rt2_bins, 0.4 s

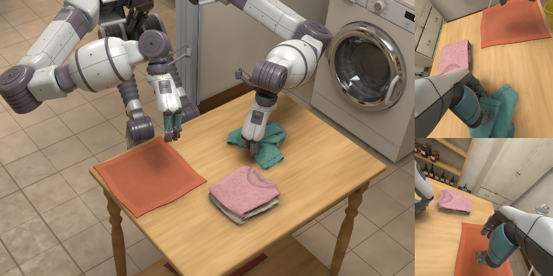R 699 -212 936, 1 -1 -100, 97 -23 1, 44, tips 21 26 153, 30 90 155, 6 90 154. L 759 56 847, -33 37 -87, -57 65 49, 34, tips 22 -31 153, 30 -85 155, 6 -86 154. Base. Camera 1913 -742 2073, -66 36 -66, 45 89 3

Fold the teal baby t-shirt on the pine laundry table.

0 128 128 128 128 128 128 159 128 128 128 128 128 128 128 128 128 128 128 128 128 128 128 211 127 125 128 128 133 128 128 133 128 128 128 128
